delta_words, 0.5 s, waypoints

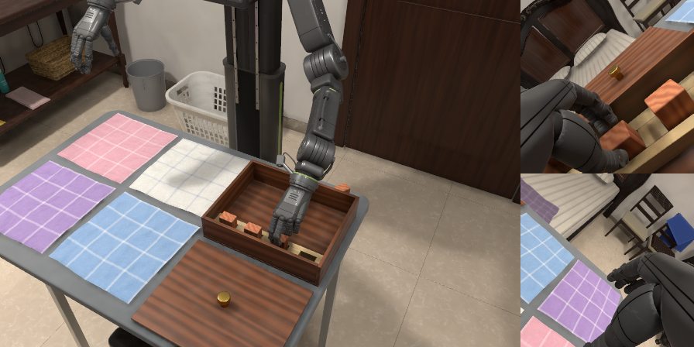R -376 515 989, 0 100 0, -49 0 -87, 81, tips 13 -10 103, 18 89 104, 3 90 105, -11 90 102, -24 88 86. L 43 786 683, -13 97 -20, 47 23 85, 27, tips 12 -20 105, 20 -60 106, 5 -59 105, -8 -35 51, -18 -33 47. Base. Camera 848, 0 66 75, 100 0 0

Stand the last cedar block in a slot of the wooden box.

R right 0 tipaway 0 L up 18 away 2 close 1t500500500i500500500m501500500r500500503l501500501 B500500500
